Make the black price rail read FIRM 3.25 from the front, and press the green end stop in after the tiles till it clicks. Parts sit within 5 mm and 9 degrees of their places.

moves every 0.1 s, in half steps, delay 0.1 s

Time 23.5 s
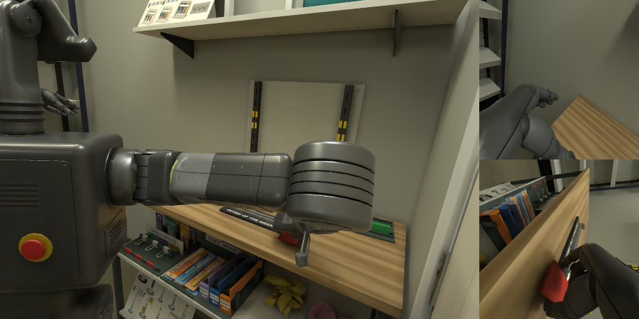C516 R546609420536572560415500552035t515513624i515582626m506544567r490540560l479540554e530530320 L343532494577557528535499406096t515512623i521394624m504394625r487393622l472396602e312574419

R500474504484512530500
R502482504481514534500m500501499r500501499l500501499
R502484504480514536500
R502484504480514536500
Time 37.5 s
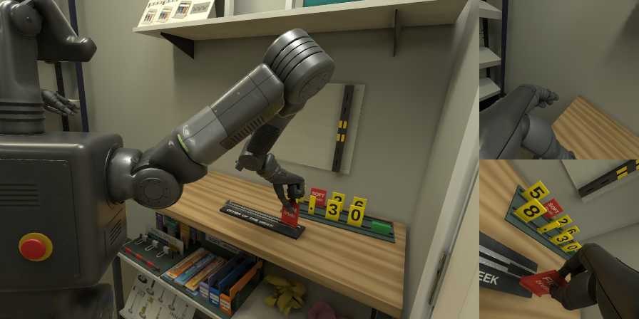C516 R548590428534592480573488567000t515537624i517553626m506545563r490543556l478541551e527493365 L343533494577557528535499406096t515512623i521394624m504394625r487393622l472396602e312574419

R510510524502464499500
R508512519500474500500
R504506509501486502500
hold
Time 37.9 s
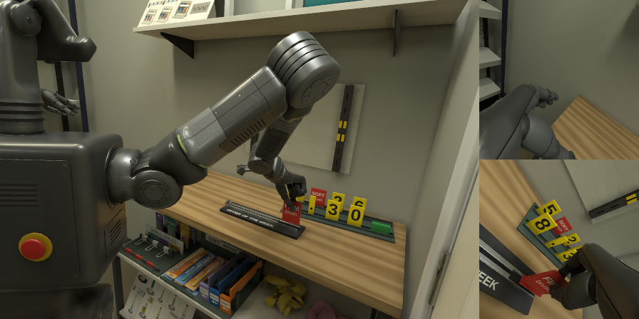C516 R550592433538592488555488582000t515537624i517553626m506545563r490543556l478541551e528495362 L343532494577557528535499406096t515512623i521394624m504394625r487393622l472396602e312574419

hold
hold
hold
R499506498502508499500
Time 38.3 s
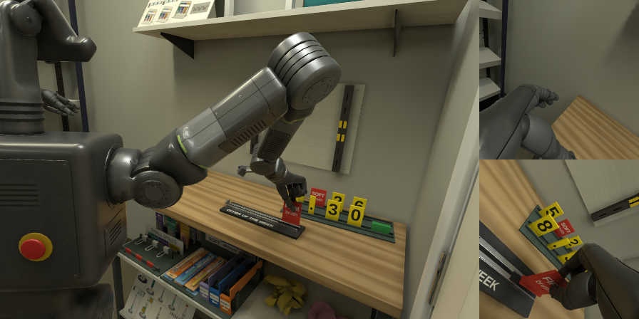C516 R550592433537592489553488584000t515537624i517553626m506545563r490543556l478541551e528495362 L343533494577557528535499406096t515512623i521394624m504394625r487393622l472396602e312574419

R499516498504512498500
R497522499504510498500
R497520499
R497516499
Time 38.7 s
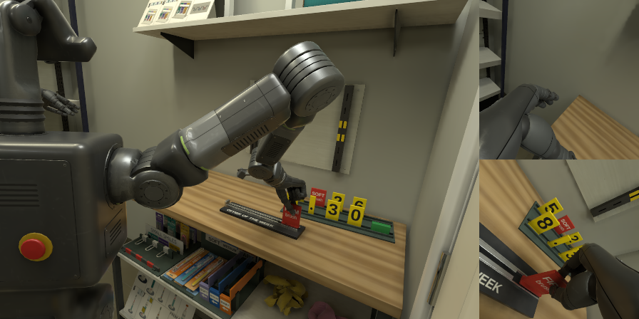C516 R550595433537592489558486580000t515537624i517553626m506545563r490543556l478541551e531498363 L343533494577557528535499406096t515512623i521394624m504394625r487393622l472396602e312574419

R496512502
R496506502
hold
hold
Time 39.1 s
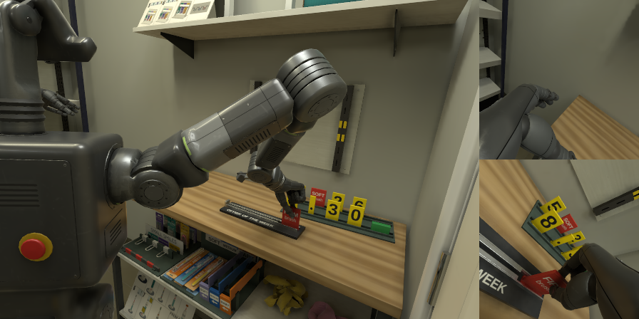C516 R550598434537592489558486580000t515537624i517553626m506545563r490543556l478541551e532501364 L343532494577557528535499406096t515512623i521394624m504394625r487393622l472396602e312574419

R491500504
R480500510e502504514
R465500521
R453498528
R443498534
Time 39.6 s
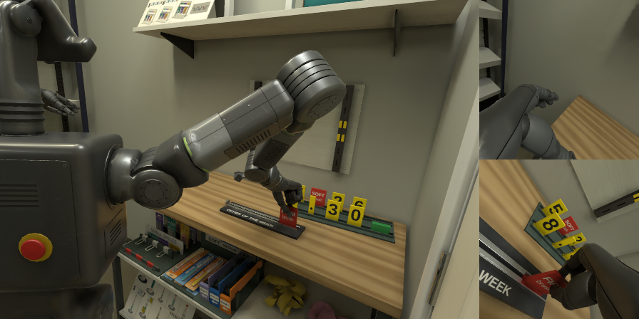C516 R547598435537592489558486580000t515537624i517553626m506545563r490543556l478541551e533502366 L343533494577557528535499406096t515512623i521394624m504394625r487393622l472396602e312574419

R441500535
R450500531
R463500521
R479500511
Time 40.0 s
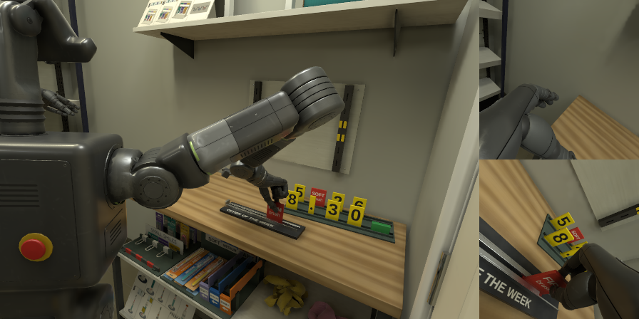C516 R537598442537592489558486580000t515537624i517553626m506545563r490543556l478541551e536508373 L343533494577557528535499406096t515512623i521394624m504394625r487393622l472396602e312574419

hold
Rt503511496
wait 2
Rt502505499i501494498
R498498501t500500501i500499500
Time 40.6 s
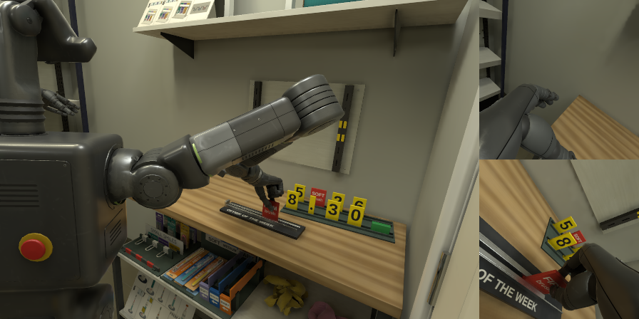C516 R534598444537592489558486580000t515537624i517553626m506545563r490543556l478541551e537510375 L343533494577557528535499406096t515512623i521394624m504394625r487393622l472396602e312574419

Rt500499500i500501500
R498494501t500498500i500501500
R499466498t500498499i500502499e487472488
R504434500t500497500i499503500e474448474
R525410503498498496500t500492500i498510500m500498503r500498504l500500502e464432459
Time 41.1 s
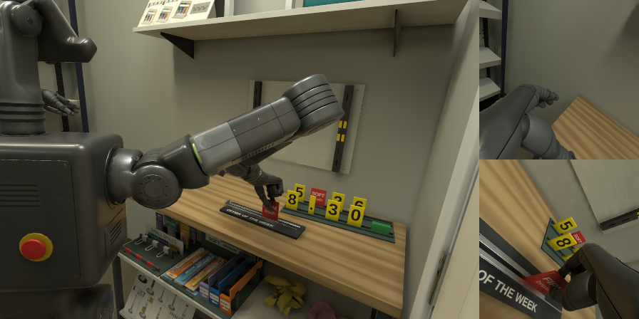C516 R534598444537592489558486580000t515535624i517555626m506545563r490543556l478541551e537509374 L343533494577557528535499406096t515512623i521394624m504394625r487393622l472396602e312574419

R551406508495496493500i498510500m500499503r500499504l500499503
R585428513492496490500t500495500m500499508r500498507l501498506
R607454519491494489500m500500505
R620480520490494487500r500500504l500500503
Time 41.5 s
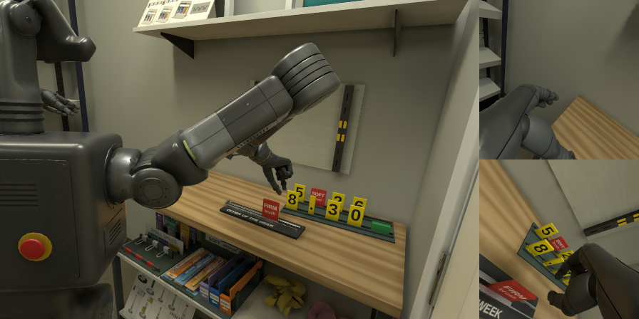C516 R543580445541590487556486582012t515527624i515565626m506544566r490541560l478540554e530498367 L343532494578556528535499406096t515512623i521394624m504394625r487393622l472396602e312574419

R625492521492494486500m500500502r500500502l500500502e506508509
R625500521492494486500t500501500m500500502r500500502l500500502e510514520
R623506521491492484500m500500502e514522524
R619518521492492486500m500500502r500500502e523536530
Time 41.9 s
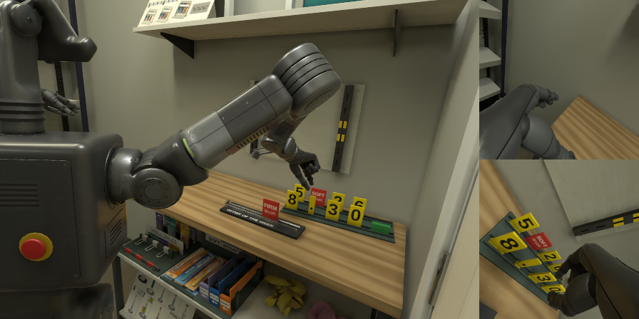C516 R567578449548586483552487585012t515527624i515566626m506543571r490541564l478540558e531499368 L343533494577557528535499406096t515512623i521394624m504394625r487393622l472396602e312574419

R609536518492494486500m500500502r500499501e528548532
R583550512494496490500m500500502
R548558506496496491500m500500502
R520542503
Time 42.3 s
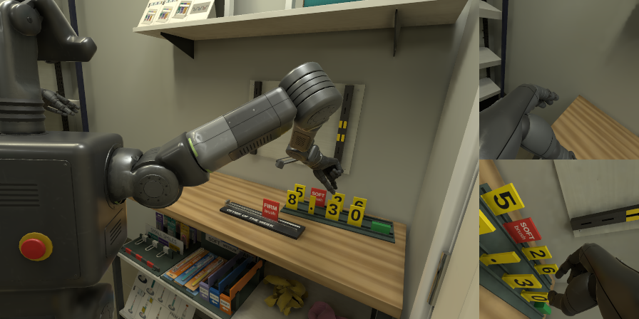C516 R588584452556581481547488587011t515528624i515566626m506543573r490540566l478540559e536506374 L343533494577557528535499406096t515512623i521394624m504394625r487393622l472396602e312574419

hold
R497500499
R497498497500500500500
hold
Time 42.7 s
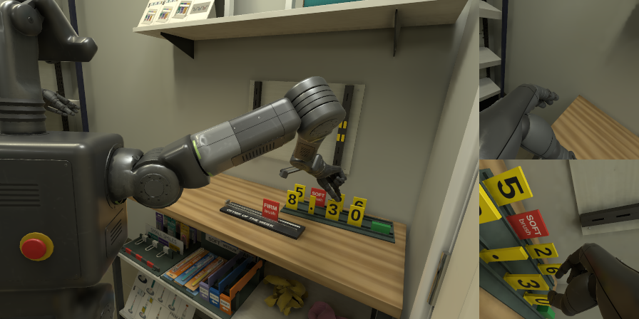C516 R591589453558579481546488588011t515528624i515566626m507543574r490540566l478540559e538511375 L343533494577557528535499406096t515512623i521394624m504394625r487393622l472396602e312574419

R499498498
hold
R497508499t501505500i501494500
R497524499
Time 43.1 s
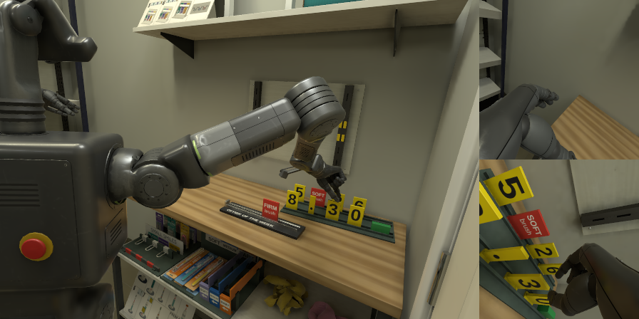C516 R591589453558579481546488588011t515528624i515566626m507543574r490540566l478540559e538511375 L343533494577557528535499406096t515512623i521394624m504394625r487393622l472396602e312574419

R497538499t500504500i500494500
R499544498t500504500i501494500
R499538498t500504500i501494500
R499526498t500504500i501493500
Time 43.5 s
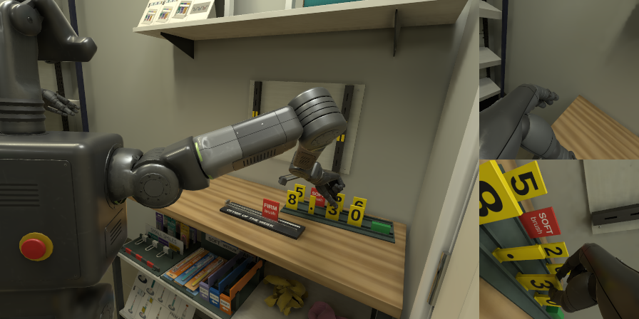C516 R591597453558579481546488588002t515534624i516558626m507543574r490540566l478540559e540516376 L343533494577557528535499406096t515512623i521394624m504394625r487393622l472396602e312574419

R497510499t500504500i501494499
Ri500495499
Rt501504499i501495498m500500499
Rt501509497i501491497m500500497r500501498l501500498
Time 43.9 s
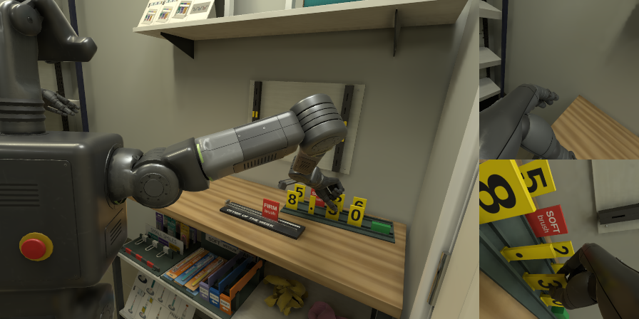C516 R591599453558579481546488588000t515536625i517554626m507543574r490540566l478540559e541519376 L343533494577557528535499406096t515512623i521394624m504394625r487393622l472396602e312574419

Rt501512495i502488495r500500497
R497494497t501511496m500500497l501500497
R489470494t501512496i502487495m500500497r500500497
R473446487500502500500m500500497r500500497l500500498
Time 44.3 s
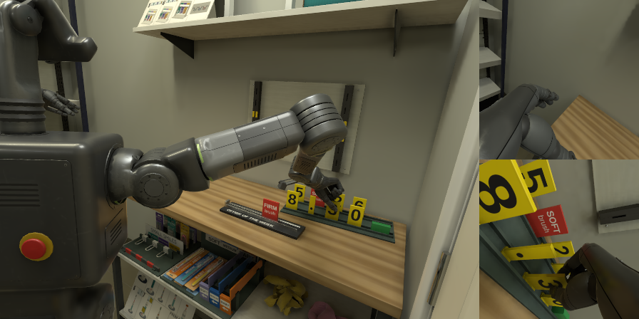C516 R591599453558579481546488588000t515537624i516553625m507543571r490540563l479540557e541519376 L343533494577557528535499406096t515512623i521394624m504394625r487393622l472396602e312574419

R439442473500504500500m500500497r500500497l500500498e474438483
R405462457500506500500e472440479
R384480448500506500500m500500497r500500497l500501498
R379492446500508500500
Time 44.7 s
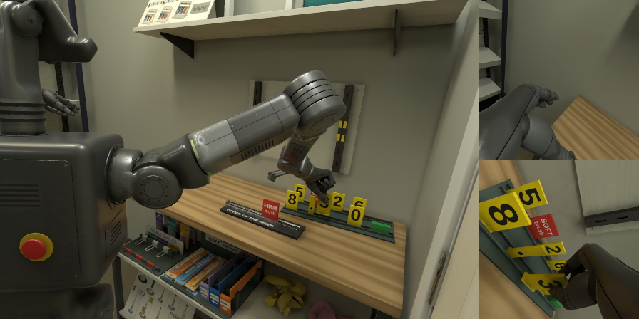C516 R578591447557579479548488587000t515537624i516553626m507543568r490540560l479540554e537509373 L343533494577557528535499406096t515512623i521394624m504394625r487393622l472396602e312574419

R379498447500508500500m500500497r500501497l500501498
R384502448498508501500e491486499
R402506455498506501500e496494506
R423512464498506501500i502488496m500501498r499501499l500501499e501504513
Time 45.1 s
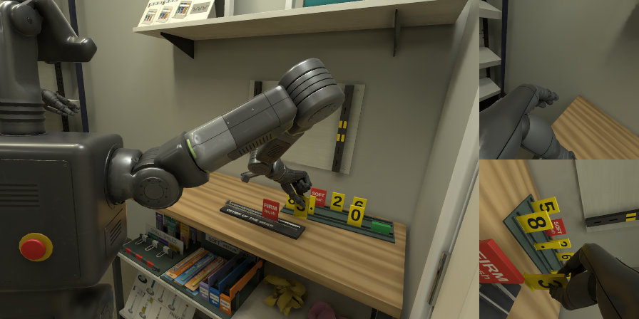C516 R556591438557579477552487585000t515537624i516553626m507544564r490541557l479541552e534504370 L343532494577557528535499406096t515512623i521394624m504394625r487393622l472396602e312574419

R455512479
hold
Rt502512496r500502499
hold
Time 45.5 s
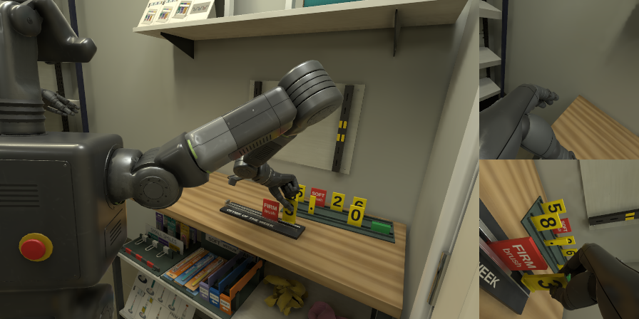C516 R548593435556579476554488584000t515537624i516553626m507544563r490541556l478542551e535505371 L343533494577557528535499406096t515512623i521394624m504394625r487393622l472396602e312574419

hold
R497506499504502498500
R498514496508504499500
R498522496
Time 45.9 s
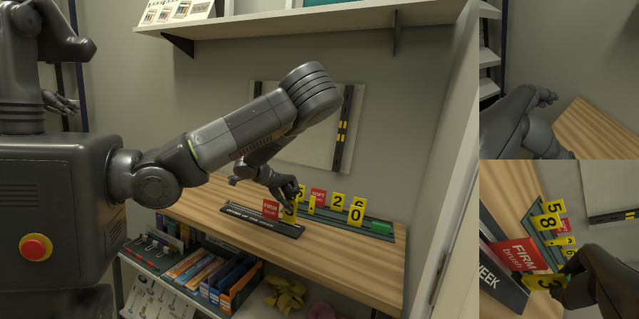C516 R548593435556579476554487583000t515537624i516553626m507544563r490543556l478542551e535505372 L343532494577557528535499406096t515512623i521394624m504394625r487393622l472396602e312574419

R499520498
R496516500
R496512502
R496506502
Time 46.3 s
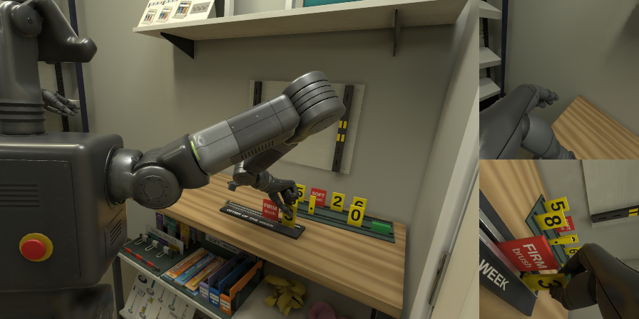C516 R548598434556580477555485582000t515537624i516553626m507544563r490543556l478542551e537509373 L343533494577557528535499406096t515512623i521394624m504394625r487393622l472396602e312574419

hold
hold
R491498504
R480498510
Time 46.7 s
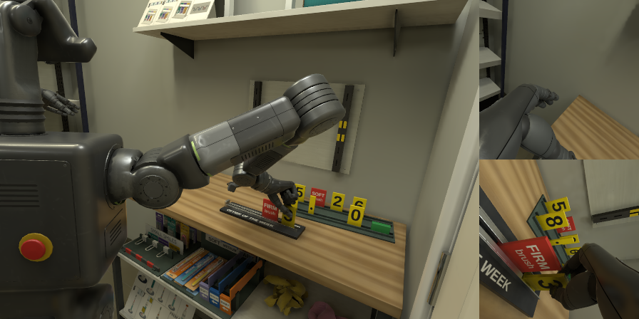C516 R548598435556580477555485582000t515537624i516553626m507544563r490543556l478542551e537510374 L343533494577557528535499406096t515512623i521394624m504394625r487393622l472396602e312574419

R466498518
R458498524
R449500529
R448500532
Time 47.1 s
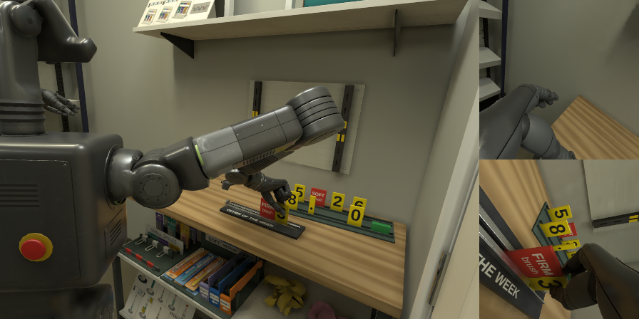C516 R542598439556580477555485582000t515537624i516553626m507544563r490543556l478542551e539515376 L343533494577557528535499406096t515512623i521394624m504394625r487393622l472396602e312574419

R457498526e516564528
R469498519502500499500
hold
hold
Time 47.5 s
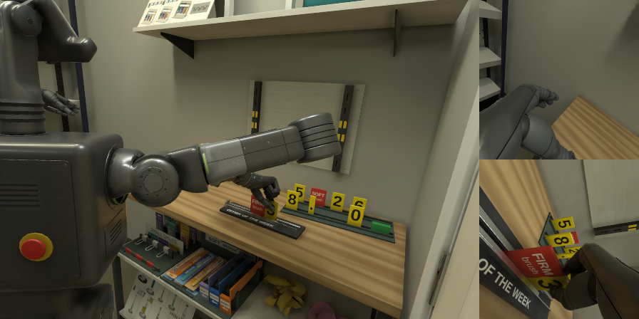C516 R535598443556580477555485582000t515537624i516553626m507544563r490543556l478542551e543527382 L343533494577557528535499406096t515512623i521394624m504394625r487393622l472396602e312574419

R497498499
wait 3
Rt501506498i501494498
R497498499t501500500i500499500
Rt500499500i500501500
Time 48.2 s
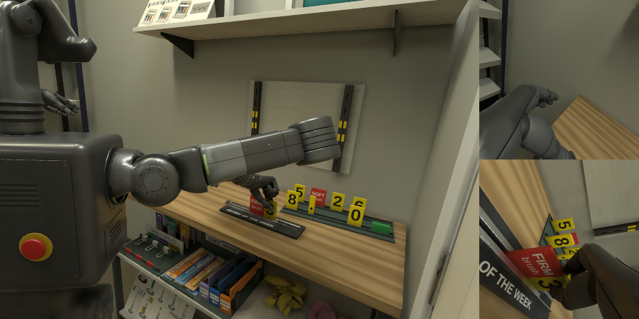C516 R534598444556580478555484582000t515537624i516553626m507544563r490543556l478542551e543529382 L343533494577557528535499406096t515512623i521394624m504394625r487393622l472396602e312574419

R497494499t500498500i500501500
R499466498t500498500i500502500
R502434499t500498500i499504500
R518402508499498498500t501493500i498518500m500499504r500499504l500498502
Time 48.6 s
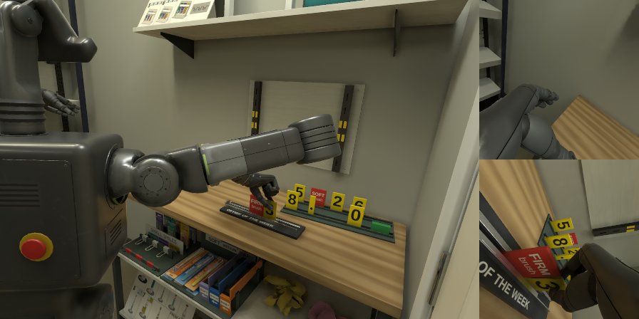C516 R534595444556580478555484582000t514533625i517552626m507544563r490543556l478542551e543528382 L343533494577557528535499406096t515512623i521394624m504394625r487393622l472396602e312574419

R537400517497496499500t501490499i498519497m500498507l500499503
R570422534497494499500t501493500i499515499m500499509r500498507l501498506
R596456545497494499500t500499500i500502499e492470471
R612484554496492500500t500503500i500497501m500501504r500501503l500500503e497490488
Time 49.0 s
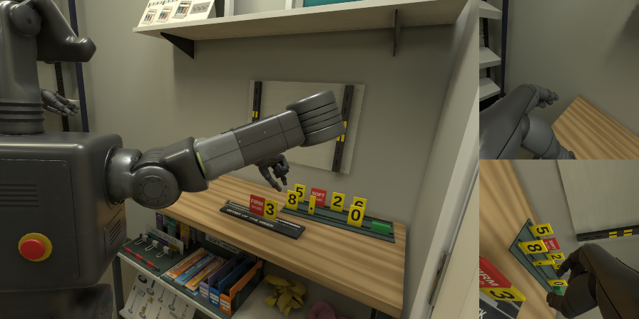C516 R543579448557579478553485584017t515525624i515570625m507543571r490541562l478540556e540516375 L343533494578556528535499406096t515512623i521394624m504394625r487393622l472396602e312574419

R615498555497492499500t500503500r500500502l500500502e503506501
R611516554497492499500i500498500m500500502r500500502l500500502
R599532548497494499500
R570552534499494498500
